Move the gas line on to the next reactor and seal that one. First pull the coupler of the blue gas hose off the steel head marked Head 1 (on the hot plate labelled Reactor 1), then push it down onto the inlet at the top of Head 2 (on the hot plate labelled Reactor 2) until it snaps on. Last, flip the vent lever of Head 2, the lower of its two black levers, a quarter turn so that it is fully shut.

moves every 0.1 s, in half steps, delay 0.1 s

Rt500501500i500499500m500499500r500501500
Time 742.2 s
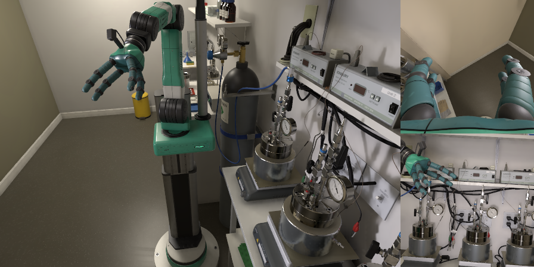C531 R442554395475551418408514536126t518426647i518574647m482574647r482426647e469523521

R511506500502496501500t500512500i500488500m500488500r500512500
R529514498506490500500
R552526497513480500500t500510499i500489499m500489499r500510499
R569534497519474500500t500507499i500490499m500490499r500510499
R583538500522468499500t500506500i500489500m500489500r500511500
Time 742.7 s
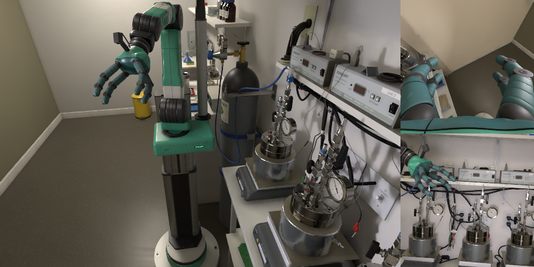C531 R449557395482556419405512529105t518439647i518560647m482560647r482439647e468522521

R587538501520466499500t500505500i500488500m500488500r500512500
R589536507517464500500t500506500i500488500m500488500r500512500
R590532511517462500500t500507500i500488500m500488500r500512500
R590530515516462497500t500508500i500488500m500488500r500512500
R588526517514462497500t500509500i500488500m500488500r500512500
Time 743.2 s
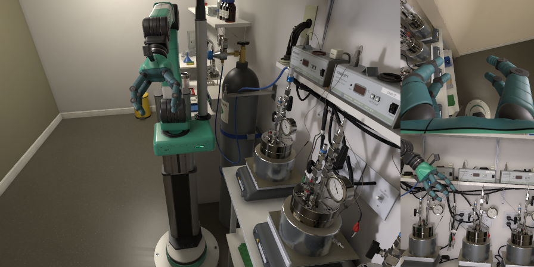C531 R471566396505568427400509501077t518449646i518542647m482542647r482457647e466522518

R588524521513462498500t500509500i500488500m500488500r500512500
R587520525511462498500t500509500i500488500m500488500r500512500
R586518527510462495500t500512500i500495500m500495500r500505500
R585516530510460495500t500512500i500495500m500495500r500505500
R582512532508460495500t500512500r500503500
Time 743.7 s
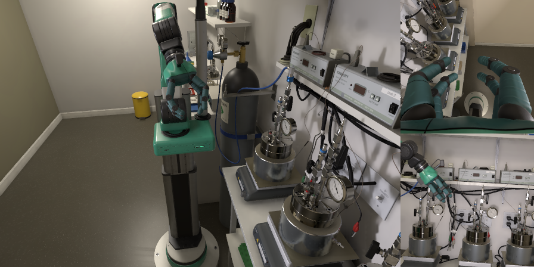C531 R493572402528575440405513471047t518465647i518528647m482528647r482472647e464521515

R583510536508460495500t500505499i500488497m500488497r500512497
R581508540506462494500t500521493i500467486m500467486r500533486
R579504541505462493500t500507498i500490497m500490497r500510497
R576502542505460493500t500498502i500511504m500511504r500489504
R576500544503460491500m500519507
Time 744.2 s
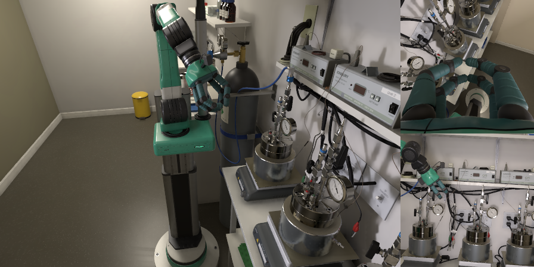C531 R514574412549576457421519442008t518483643i518507640m482508641r482492641e463521512

R574498548502460490500r500487504
R572494549502462488500i500505501
R568492552502462488500
R568490552500462487500
R565488555498462487500
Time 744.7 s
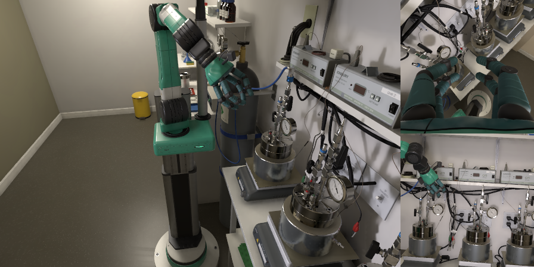C531 R535573426568571480449526418034t518475647i518525647m482525647r482475647e463521508

R563484556499462485500
R560482558499462485500
R558482557497464484500
R554480558496466482500
R549478558496466482500
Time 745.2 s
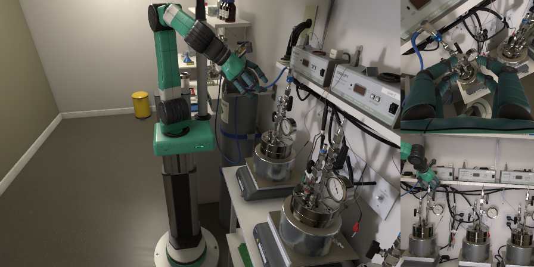C531 R550568441579561501480528406034t518475647i518525647m482525647r482475647e463521506

R540480548497472484500
R530486534498480487500
R518492521501488492500
hold
hold
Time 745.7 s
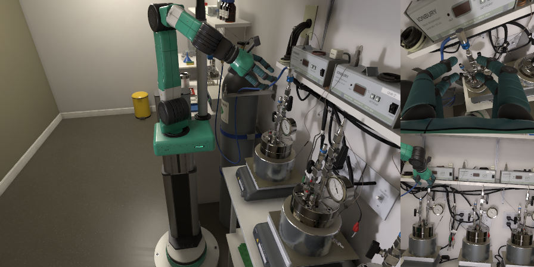C531 R557565450583554513497528404034t518475647i518525647m482525647r482475647e464520504

hold
hold
R518506502499498502500t500502500i500499500m500498500r500502500
R538514507498498506500
R552520508500498506500m500499500
R554520509500498506500
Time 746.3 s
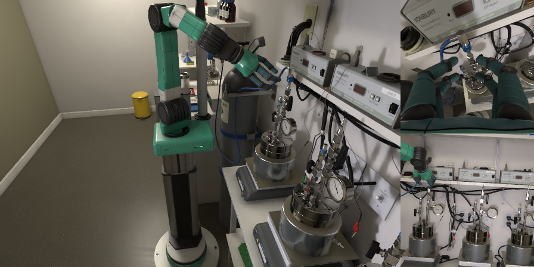C531 R562567450582556514498527404032t518477647i518524647m482524647r482476647e465520502

R545514505
R533508503501500503500
R525504501
R523502500500500500500
R515502499
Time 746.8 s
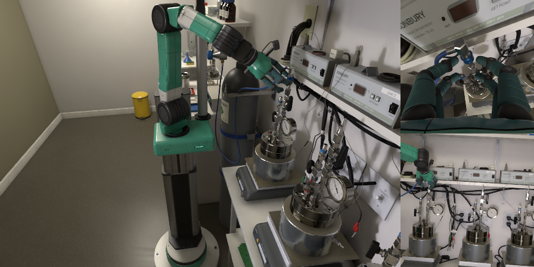C531 R571569451580558515498528404031t518477647i518524647m482524647r482477647e470521497

R506500500
hold
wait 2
Rt500506500i500494500m500495500r500505500
R498502499
Rt500506500i500494500m500495500r500506500
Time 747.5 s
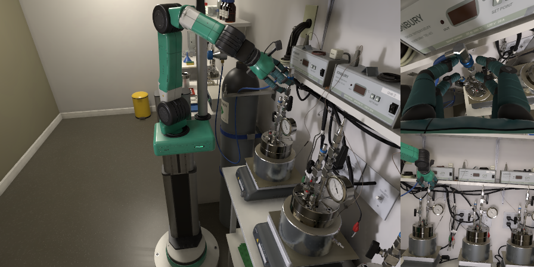C531 R573569451580558515498528404029t518478647i518523647m482523647r482478647e471521496

Rt500501500i500494500m500495500r500506500
Ri500499500m500495500r500505500
Rm500495500r500506500
Ri500500499m500494500r500506500
Rm500494500r500506500
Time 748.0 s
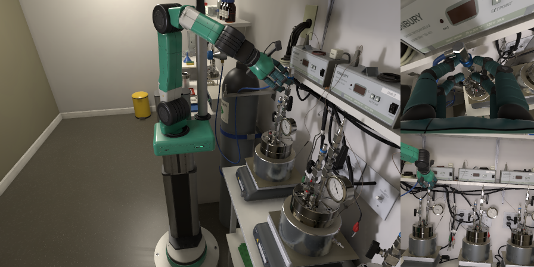C531 R572570451580558515498528404022t518481647i518519647m482514647r482487647e471521496

Rm500494499r500506499
Rm500494500r500506500
Rm500495500
Rt500503499i500498500m500499500r500501500
Rt500521491i500472487m500474484r500526484
